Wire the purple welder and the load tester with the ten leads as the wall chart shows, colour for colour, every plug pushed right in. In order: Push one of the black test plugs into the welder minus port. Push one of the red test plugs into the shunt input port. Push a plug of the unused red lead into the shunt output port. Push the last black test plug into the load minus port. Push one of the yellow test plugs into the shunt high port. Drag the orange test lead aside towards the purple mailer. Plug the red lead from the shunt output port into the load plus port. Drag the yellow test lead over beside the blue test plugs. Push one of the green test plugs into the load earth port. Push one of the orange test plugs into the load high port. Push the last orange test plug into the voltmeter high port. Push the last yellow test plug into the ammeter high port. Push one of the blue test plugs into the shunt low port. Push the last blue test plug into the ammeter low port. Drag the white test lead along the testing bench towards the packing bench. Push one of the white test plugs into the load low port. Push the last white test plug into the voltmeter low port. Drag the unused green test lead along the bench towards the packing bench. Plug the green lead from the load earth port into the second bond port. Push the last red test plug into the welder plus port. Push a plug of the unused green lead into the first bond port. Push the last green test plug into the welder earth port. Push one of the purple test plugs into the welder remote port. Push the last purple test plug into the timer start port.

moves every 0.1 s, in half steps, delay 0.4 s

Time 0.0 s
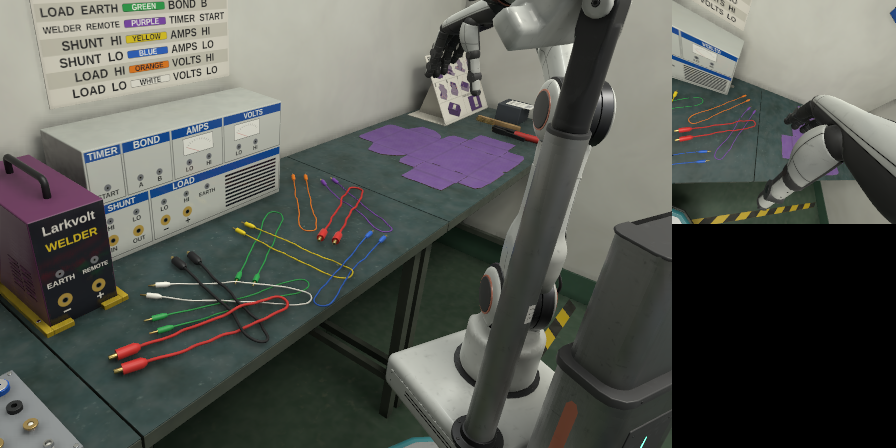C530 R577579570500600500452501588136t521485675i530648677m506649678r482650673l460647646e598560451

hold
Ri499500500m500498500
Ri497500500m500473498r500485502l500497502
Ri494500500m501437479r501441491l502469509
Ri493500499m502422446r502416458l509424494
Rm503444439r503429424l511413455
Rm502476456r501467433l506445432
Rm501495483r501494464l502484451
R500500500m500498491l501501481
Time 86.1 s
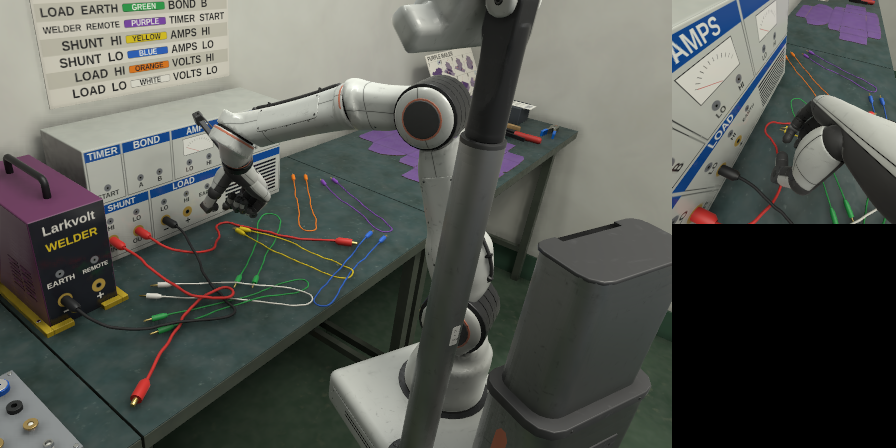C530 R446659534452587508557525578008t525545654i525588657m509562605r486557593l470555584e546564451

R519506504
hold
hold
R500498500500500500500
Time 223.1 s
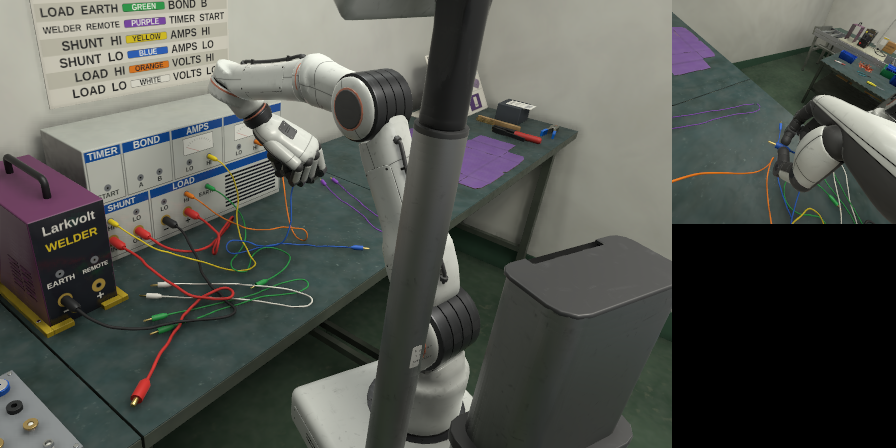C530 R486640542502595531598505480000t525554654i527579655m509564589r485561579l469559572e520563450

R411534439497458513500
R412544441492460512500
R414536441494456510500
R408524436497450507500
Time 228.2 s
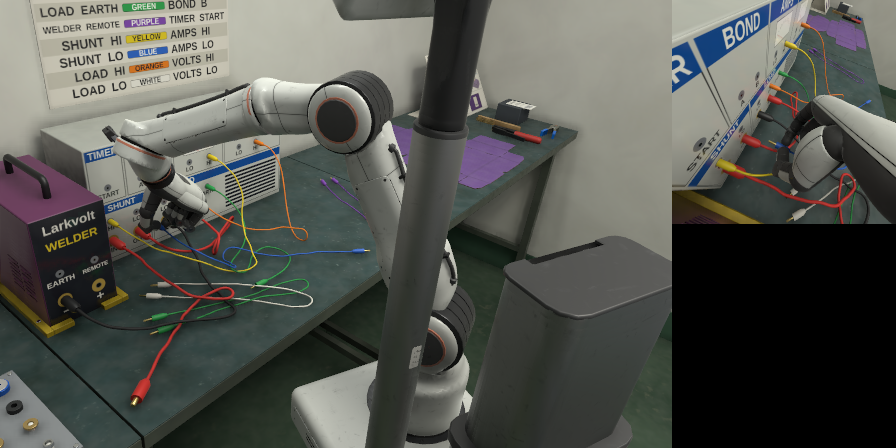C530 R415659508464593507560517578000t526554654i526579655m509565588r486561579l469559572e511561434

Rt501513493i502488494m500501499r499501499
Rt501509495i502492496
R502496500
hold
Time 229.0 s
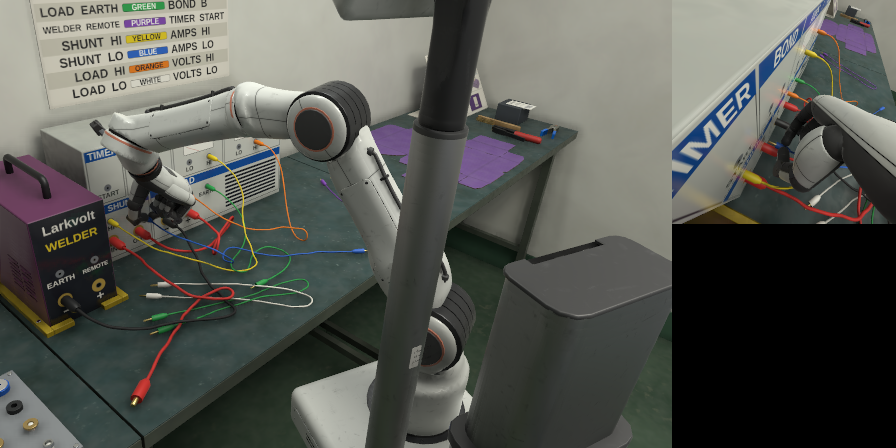C530 R407659514463593507558517580000t525554654i527579655m509565588r485562579l469559571e504566438

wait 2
R498498502498500498500
R495498505497502497500
R493498508497502497500
R493498506
R495496505
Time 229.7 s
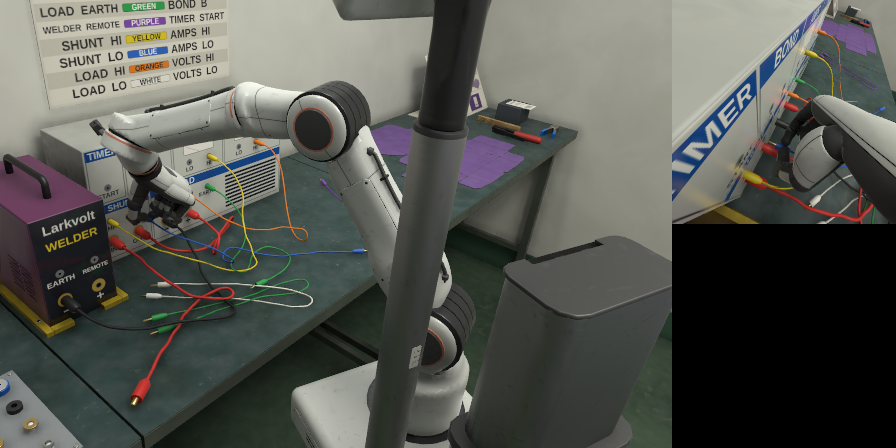C530 R407659514463593507558517580000t525554654i527580655m509565588r485562579l469559571e504566438

R495498505
R495498505
hold
Rt501510495i501491495m500499501
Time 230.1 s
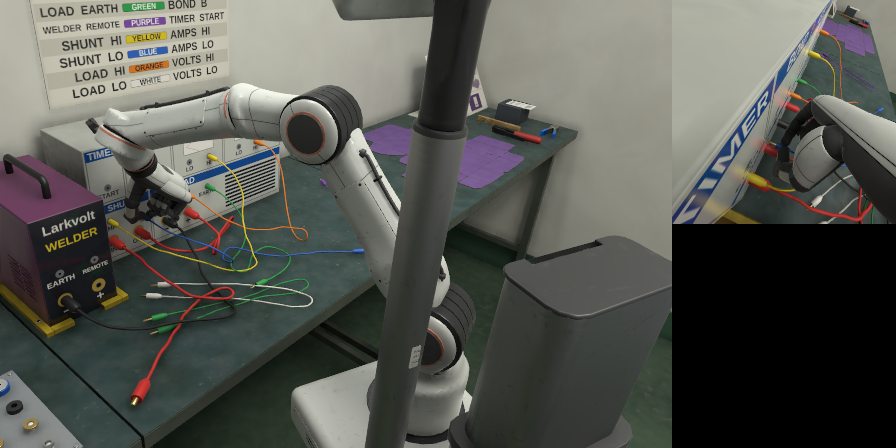C530 R405659516466594505559517579000t525554654i527580655m509565588r485562579l469559571e501569439

Rt502513493i502488493r500499500l501500501
Rt502516492i502486492
Rt502512494i502489494m500501499r500500499l500501500
R498498502t502511495i502490495r500501499
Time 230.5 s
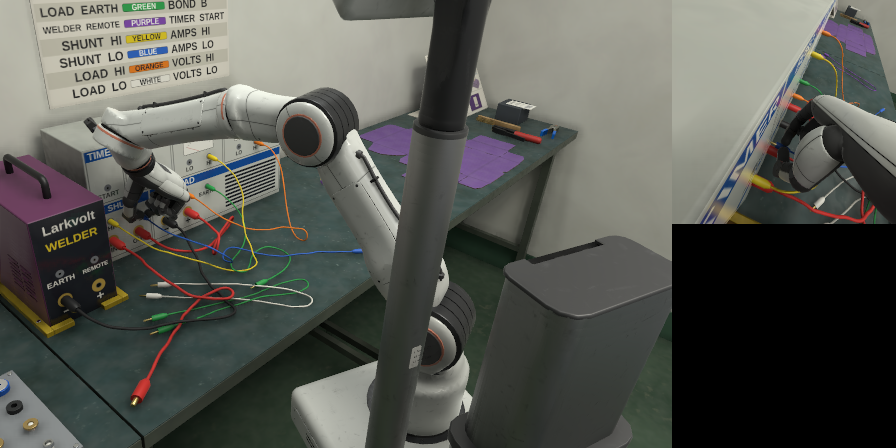C530 R404659517466594505559517579000t525554653i527580655m509565588r485562579l469559571e500570440

R497498505500502502500t502511494i502490494
R495498505503502503500t502514493i503487493m500499501l501499500
R493496506503502503500t503517491i503485491
R493498506502504502500t503519489i503483489l501499501
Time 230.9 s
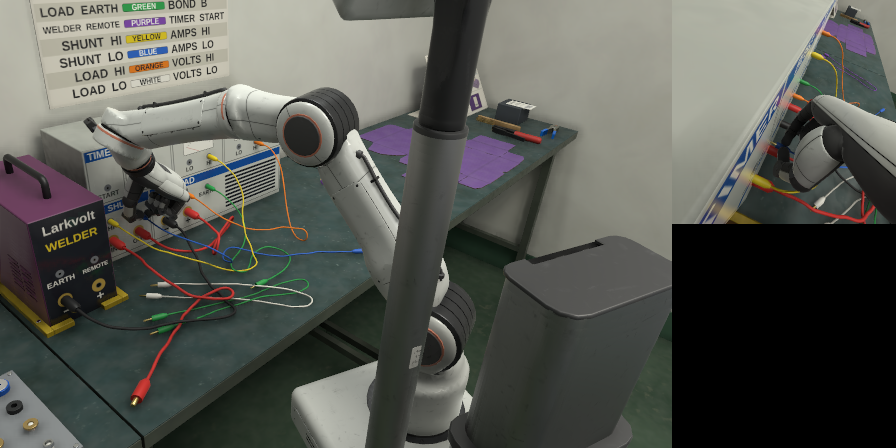C530 R404659517465594505559517579000t525554654i526579655m509564589r485561579l469560572e500570440

R491496506500506502500t503521488i503480488r500500501
R491498508500508502500t504522487i503479487
R490498508500508500500
R490498508500508498500t507522487
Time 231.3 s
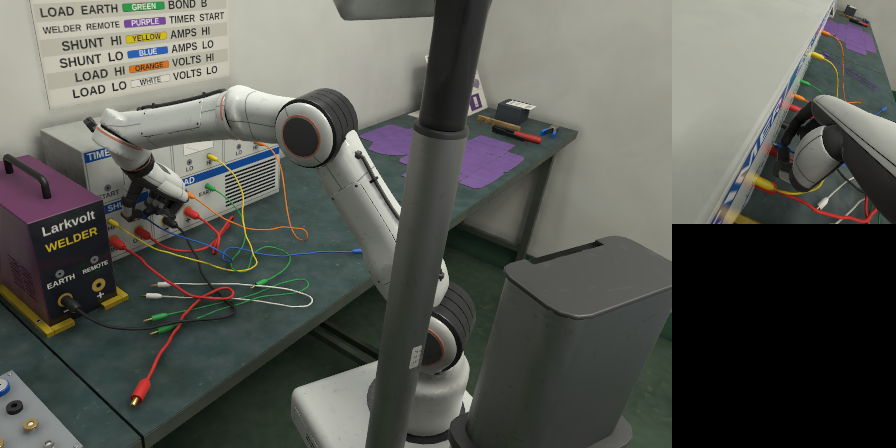C530 R403659518464593507560517578000t525554654i527579655m509564589r486562579l468559571e500570440

R492500510500506498500
R490500512500506500500
R492500510498506500500
Rt506522488
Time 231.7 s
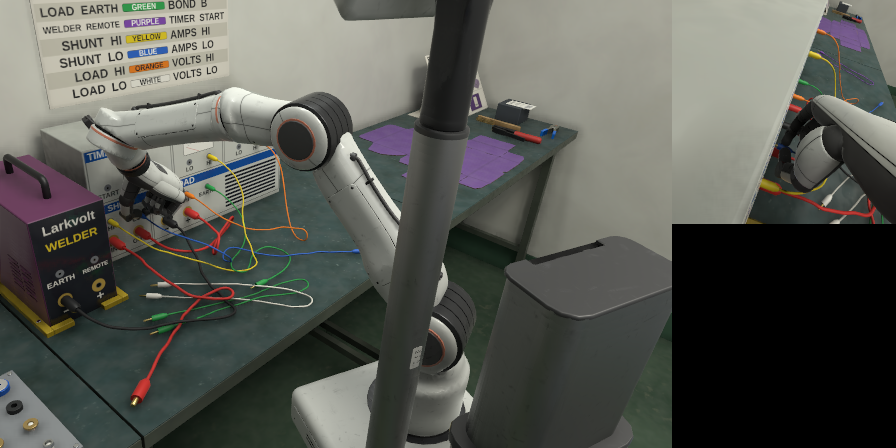C530 R401659518464593509564517575000t522554653i526580656m509564589r486562580l468559572e497572441

hold
hold
R497500507502494500500t504513494i503487493
R501500506502488502500t501502499i501497499
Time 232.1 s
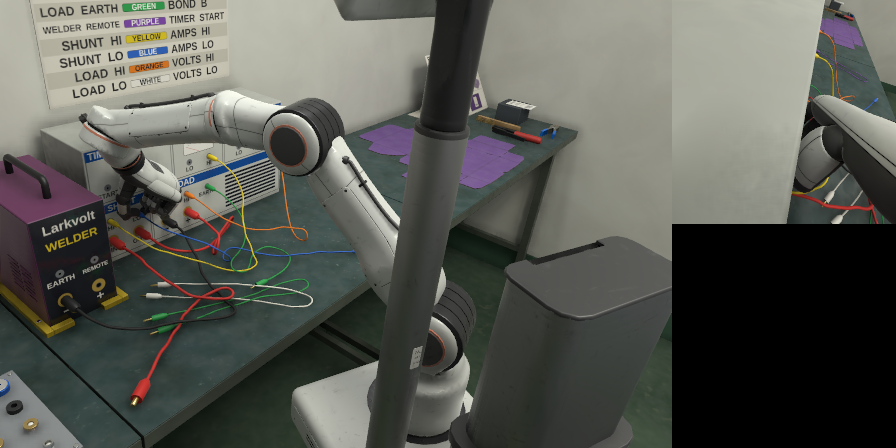C530 R400659519465593510568517571000t522555653i526580656m509564589r486562580l468559572e495575442

R503500503500486502500t500499500i500501500
R504500501500486502500t500498500i499502500
R504502499500490500500t500498500i499503500
R508498498500494500500t500497500i499503500
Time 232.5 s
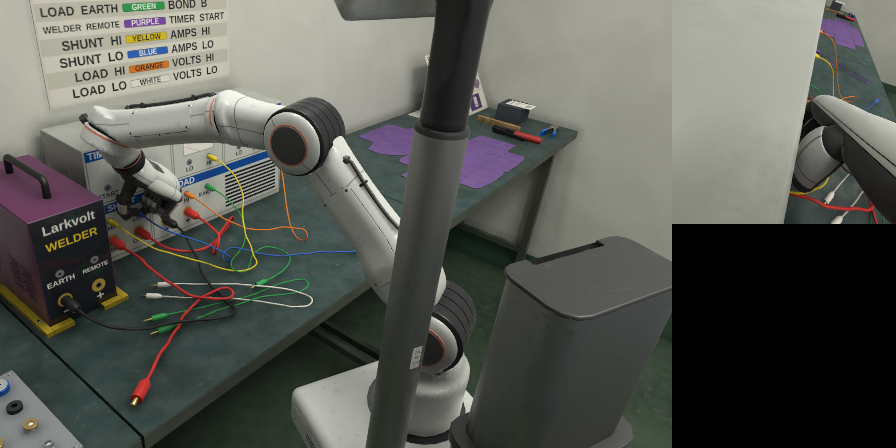C530 R400659519465593510566517573000t521555653i526580656m509564589r486562580l468559572e495574442

R519478492t501493501i499506500m500499505r500498503l501498503
R534456487500502502500t502492501m500499508r500498504l500499505
R552456487498510502500t502495501i499504501m500499508r500497509l501498508
R566474494495520503500t502498501m500500509r500499506l501498507
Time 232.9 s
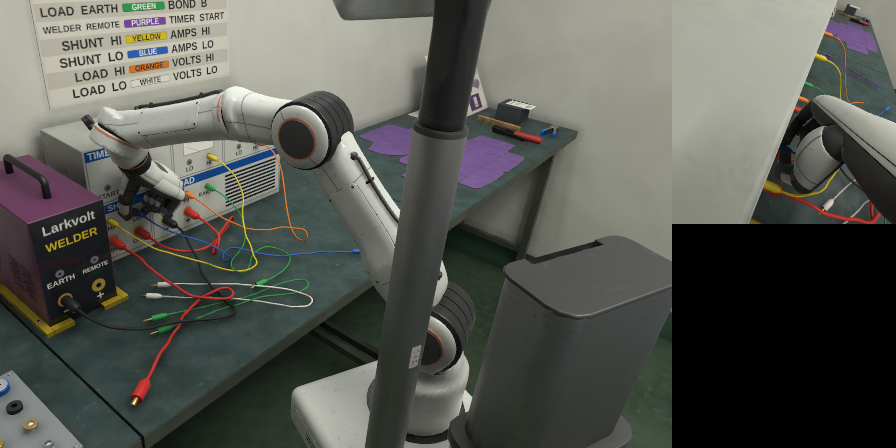C530 R401659519463593507559517579000t521552653i526582656m509564589r486562580l468559572e498571441

R577492514491536506500m500500503r500500505l501500504
R581500534490552508500m500500503r500500503l501500502
R587506543488562509500m500500503r500500503l501500503
R587508543486564509500r500500503l500500502
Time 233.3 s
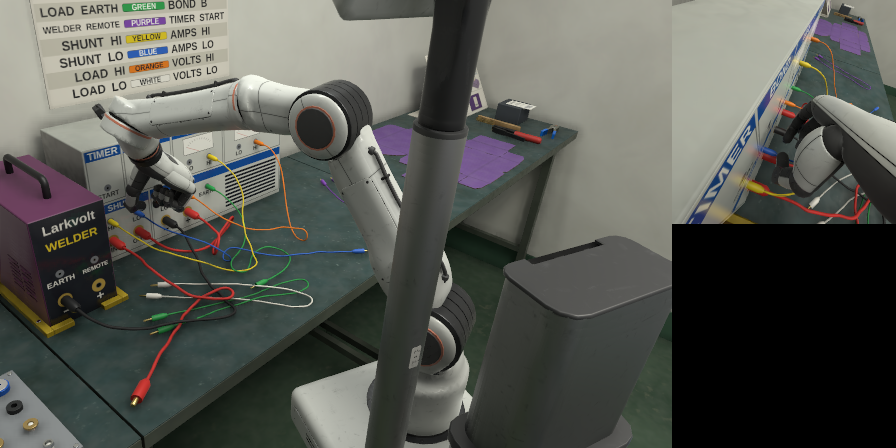C530 R409652517462592508562519576009t523544654i525588656m509562597r486559587l469557579e505566438

R589510542485564507500m500500503r500499502l500499502
R594510539483564506500m500500503r500499502
R595510531480562502500l501499501
R601510523475560499500r500499501
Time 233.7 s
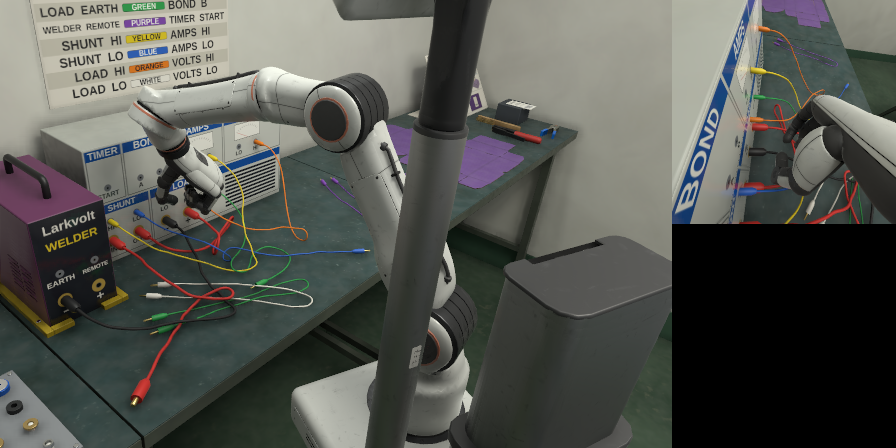C530 R426652524460590517584529545009t524544655i525588657m509562602r486559591l470556583e510563440

R601506511469552498500
R603502502461548500500
R601498495455542501500
R600498491451538502500
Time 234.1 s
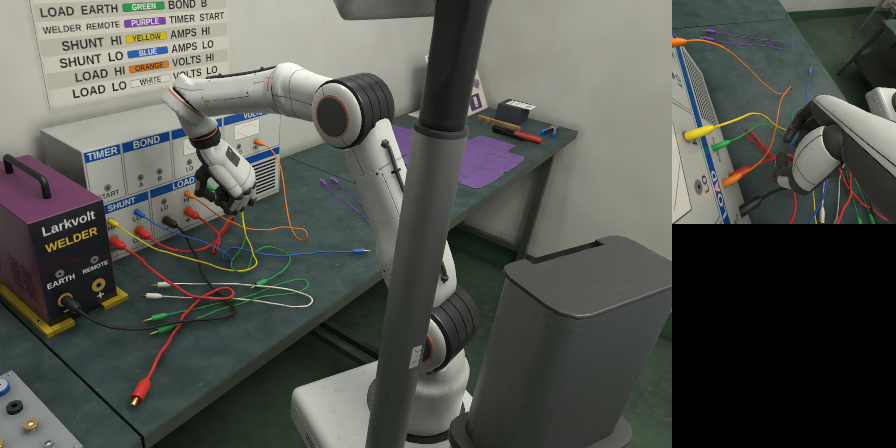C530 R446654532466591522593536498009t524545655i525588657m509562605r486558593l470555585e513564446

R603504494461542498500
R604514500473548487500
R601522505485550477500
R596528510495552466500
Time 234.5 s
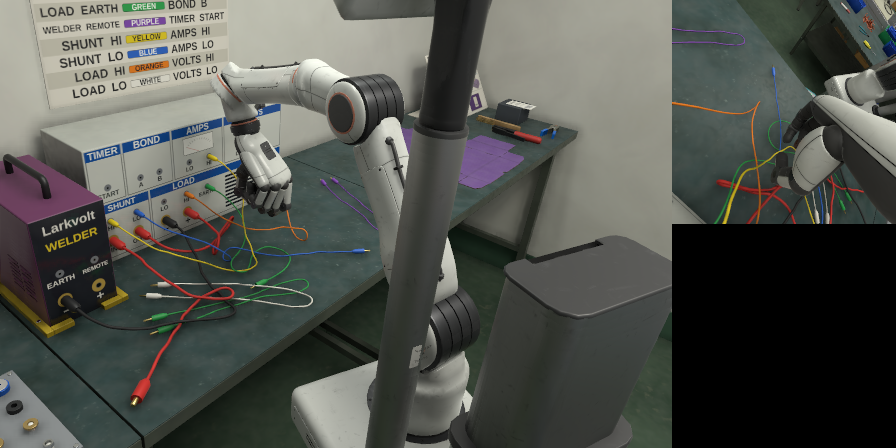C530 R468655531470595506585530457009t524545655i525588657m509562605r486557594l470555585e518566455

R596530508502550461500
R591530505505546458500
R591532503509546455500
R582534503509542457500
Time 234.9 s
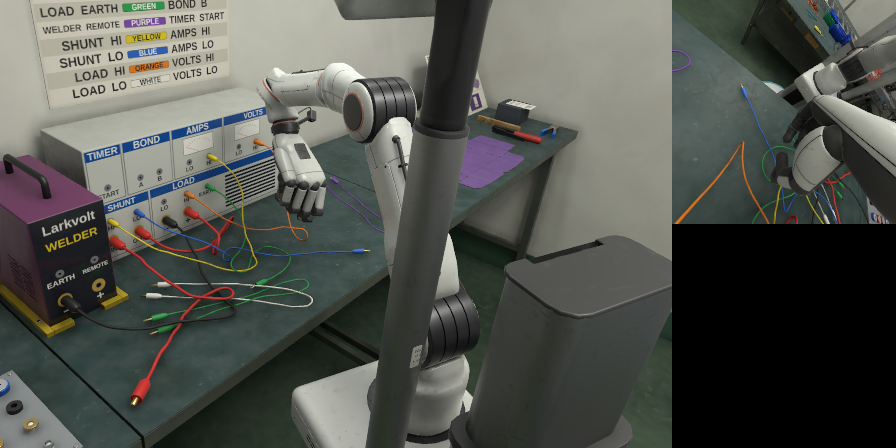C530 R490658531481598499565512425009t524545655i525588657m509562605r486557594l470555585e524569463

R569538499509532465500
R557542498507524474500
R535538499505512485500
R518532500503504493500
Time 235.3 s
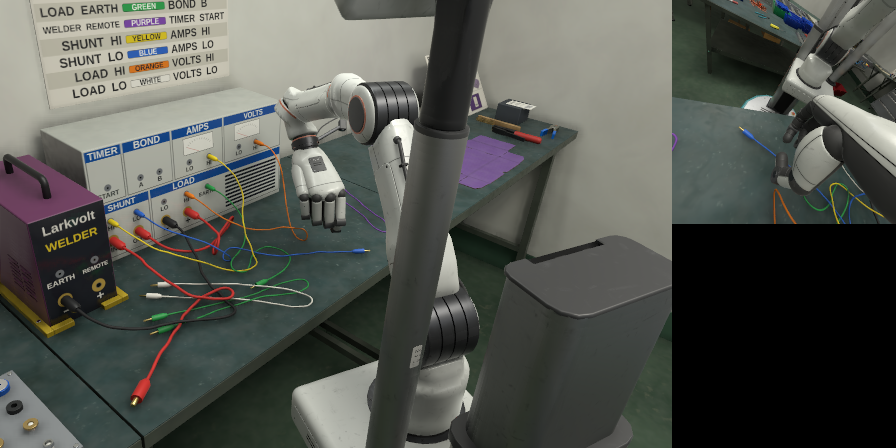C530 R511665533512599506537501407009t524545655i525588657m509562605r486557594l470555585e526571468

R506516499
R502504500500500500500
hold
hold
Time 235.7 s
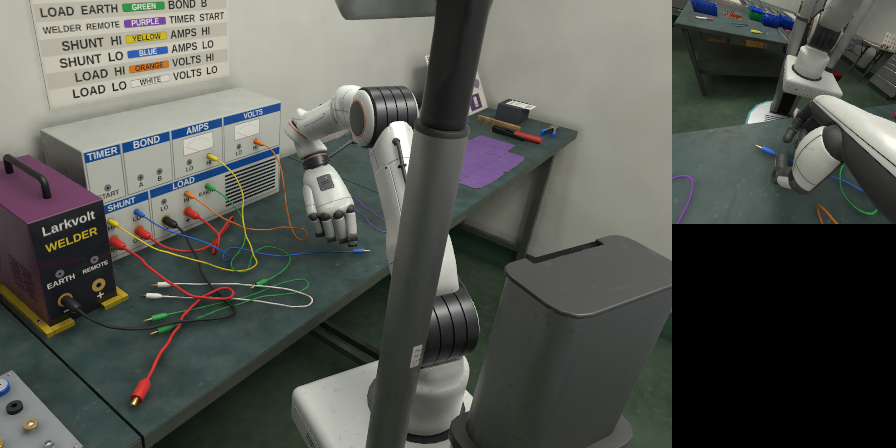C530 R522674533530595507522500403009t524545655i525588657m509562605r486557594l470555585e527574472

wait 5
R500500498
hold
hold
R502498498
hold
R503500497
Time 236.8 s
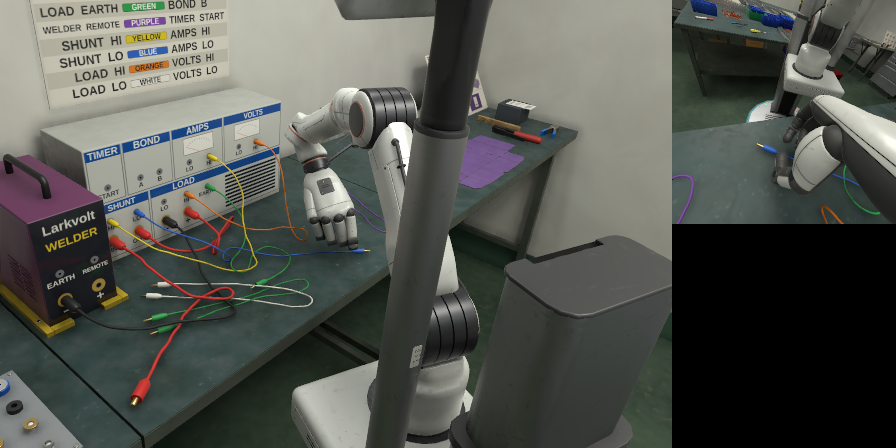C530 R523675533530595507522500403009t524545655i525588657m509562605r486557594l470555585e527575473

R512508499500492500500
R522518499500484500500
R529522500500482500500
R529522500500482500500
R516520499
R506520499
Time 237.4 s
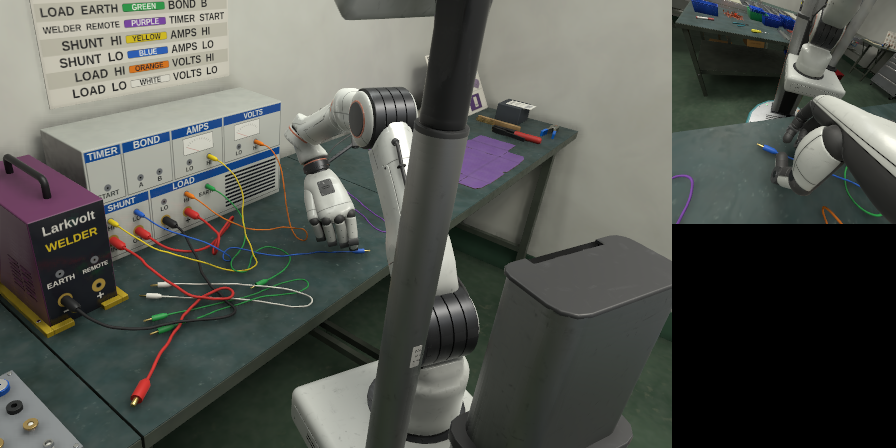C530 R524676533530595507525500403009t524545655i525588657m509562605r486557594l470555585e527575472

R502516500502500500500
R502510498
hold
R500504498
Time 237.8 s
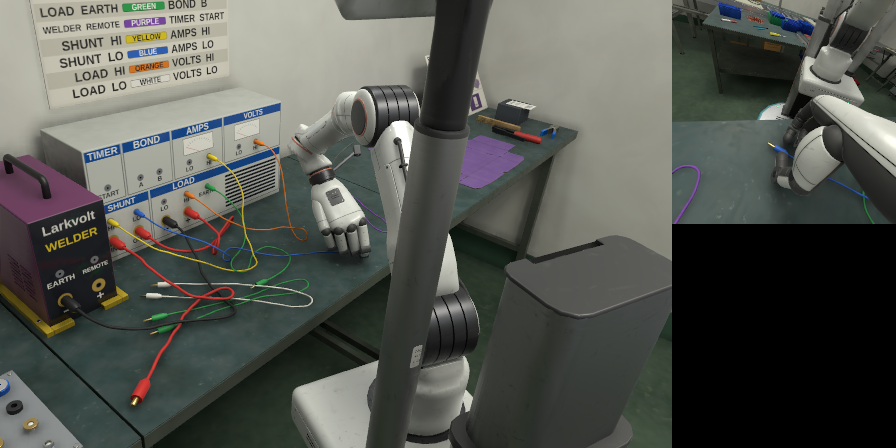C530 R529681533529595511536500407009t524545655i525588657m509562605r486557594l470555585e528574472

Rt500502500i500498500
Rt500504500i501496500
hold
Rt499503501i500496501
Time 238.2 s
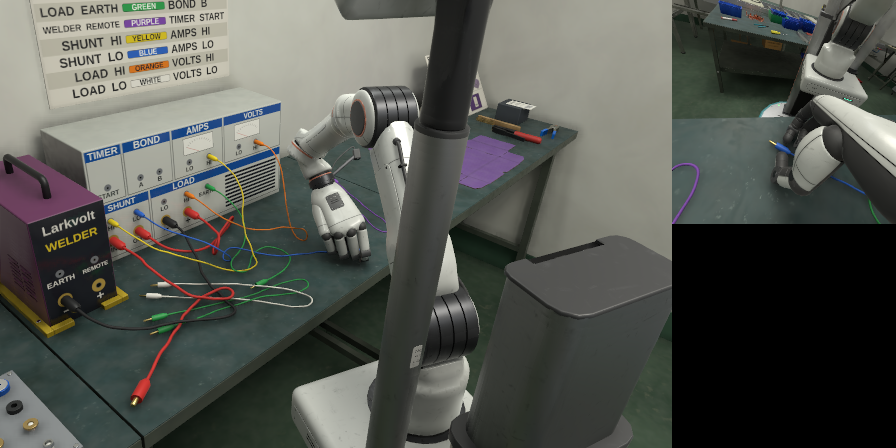C530 R529683534529595512536500407009t525545654i525588656m509562605r486557594l470555585e527574472

Rt499502501i500496501
Rt499502501i500496501
Rt499503500i500495500
Rt499503500i500495500
Rt500499500i500500501
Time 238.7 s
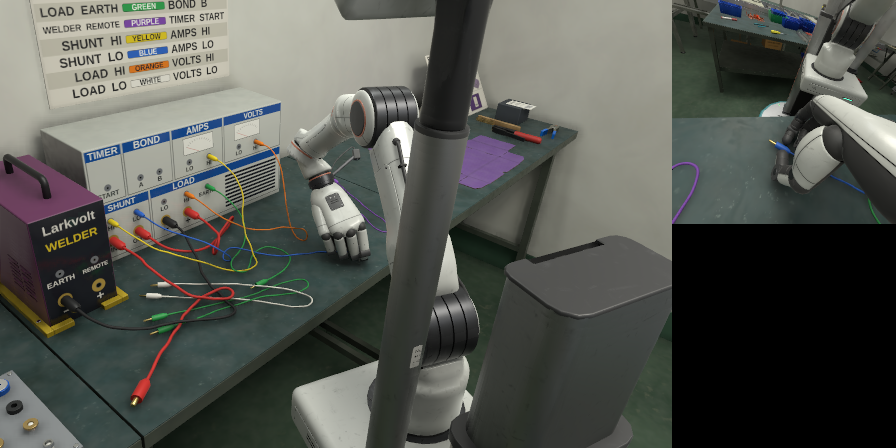C530 R528683534529595512536501407003t525548654i526583656m509562605r486557594l470555585e527574472

R502502498t501507497i502493496m500500498r500500498l500500498
Rt502517492i503485491m500499495r500500496l501500496
Rt503524487i505478485r500500496
Rt503521490i504481488m500500495r500500496l501501496
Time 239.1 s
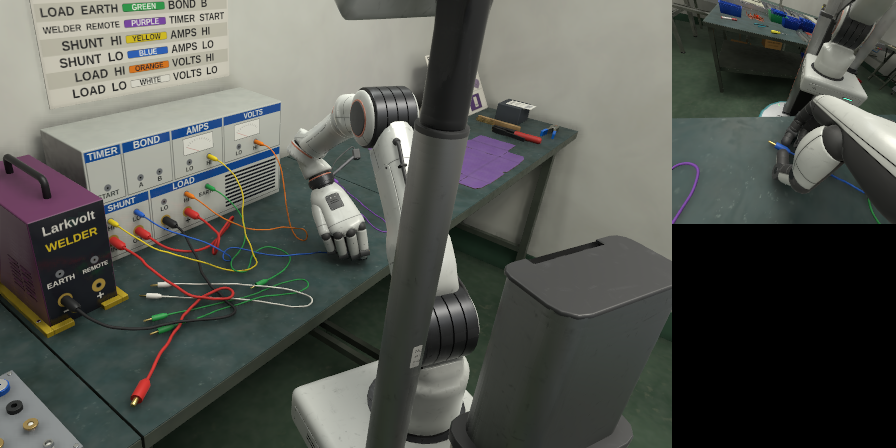C530 R528683534529595512536501407000t525550654i526579657m509562605r486557594l470555585e527574472

Rt503522489i504480488m500500495r500500496l501501496
Rr500500496
Ri504479487m500500496r500501496l501501497
Rt503523488m500500496r500501496l500501497
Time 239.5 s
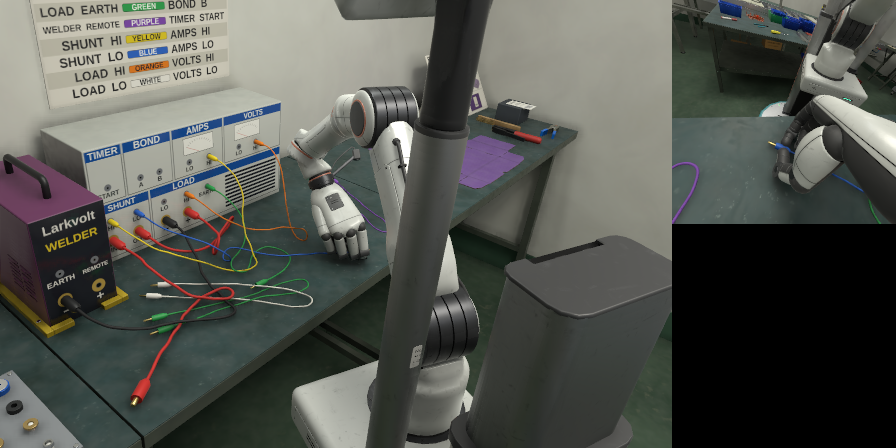C530 R528684534529595511536500407000t525552653i526577655m509561601r486557590l470555581e527574472

R502496498
R498474498500494500500m500501496r499501496l500501497
R487448499500486502500t503521488i503480487
R461436500500470502500t502517491i502483490m500501497r499501497l500501498
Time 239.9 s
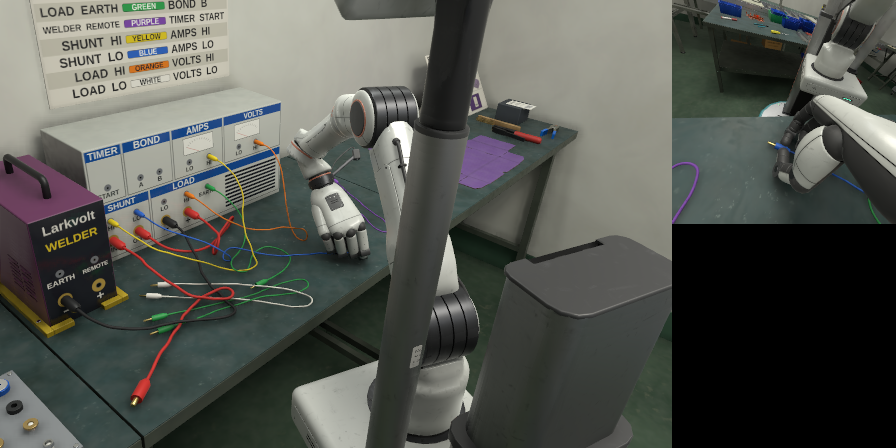C530 R528683534529595511536500407000t525552653i527577656m509561595r486557585l470557577e527574472

R438440499502452500500t503519490i503481489m500502498r500502498l500501498
R421446496502440498500t503522488i503479487l500501499
R417452493502436498500t504523487i503478485r500502499
R416458491502436498500t504523487r499502499
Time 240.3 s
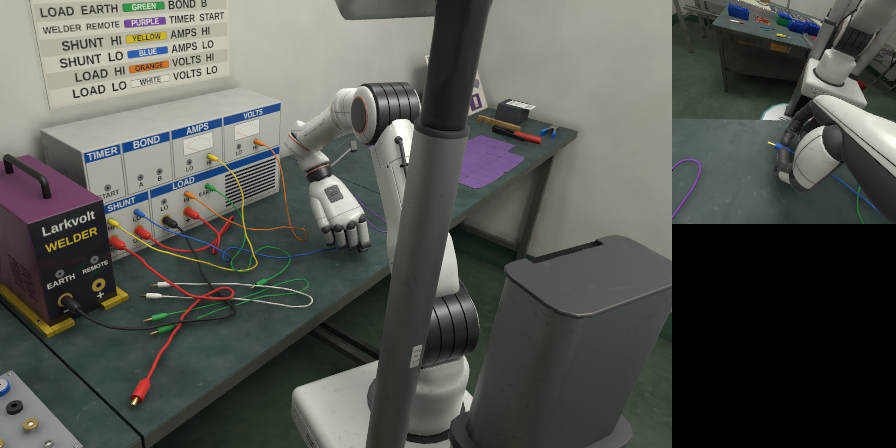C530 R526676534527595514543501410000t525553654i527577656m510562591r486558581l470558573e528572469

R416458489501438496500i505478486
R417458487503438495500
R416456489503436495500
R421454494503436495500
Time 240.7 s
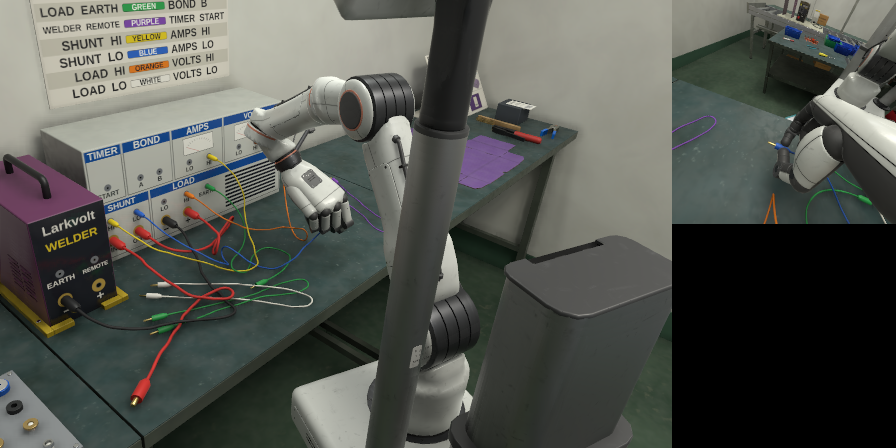C530 R509665534518595525578501438000t524553654i526577656m510564589r486560579l469559572e522566458

R423454502503436495500
R424450506503436497500
R424446506502436498500
R425446504501436496500
